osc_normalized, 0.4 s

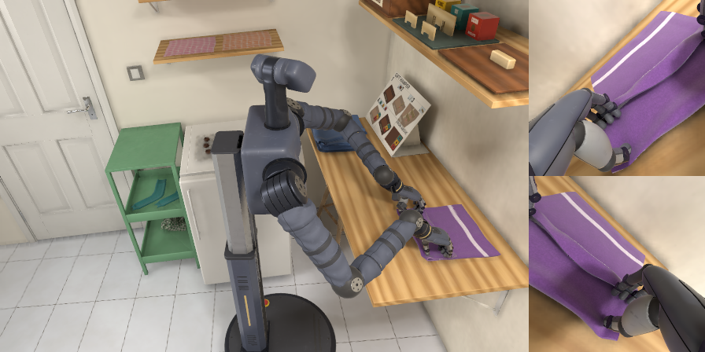R 580 -46 22, 8 1 -100, 97 24 8, 35, tips 15 27 127, 21 76 128, 4 78 128, -14 77 126, -31 79 111. L 548 157 19, 8 1 -100, -99 -6 -8, 43, tips 16 -22 123, 22 -81 125, 4 -78 125, -12 -75 122, -28 -77 110. Base. Camera 110 -1043 1103, -9 80 -59, 100 6 -7

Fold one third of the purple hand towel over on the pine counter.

[-0.008, -0.006, 0.002, 0.009, -0.043, -0.001, -1.00, 0.005, -0.167, -0.059, 0.000, 0.076, -0.016, -0.001, 0.078, -0.015, 0.007, 0.080, -0.015, 0.014, 0.067, -0.029, -0.011, 0.003, 0.001, 0.011, -0.039, -0.005, -1.00, 0.012, 0.227, -0.069, -0.001, -0.071, 0.002, -0.001, -0.114, 0.001, 0.000, -0.136, -0.003, 0.003, -0.123, -0.045, 0.000, 0.000, 0.000]
